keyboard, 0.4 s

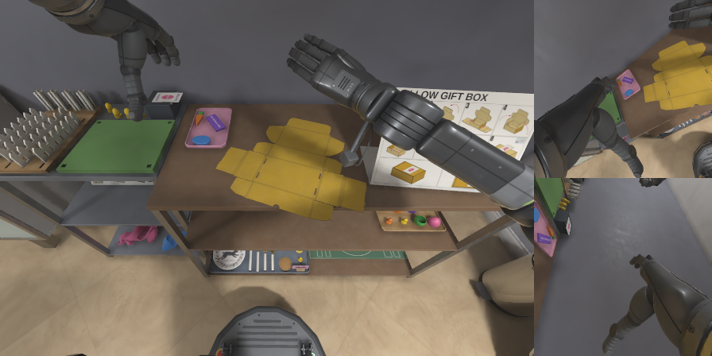R 125 231 478, 5 33 94, -88 -44 20, 96, tips 15 -36 106, 21 130 107, 4 130 108, -13 131 104, -31 124 85. L -168 175 320, 0 100 0, 0 0 -100, 96, tips 15 36 106, 21 -129 107, 4 -131 108, -13 -131 105, -31 -124 85. Base. Head 0 49. Camera 1395, 0 77 63, 100 0 0

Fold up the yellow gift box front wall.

R> d38 f81 s12 k29 e18 j18
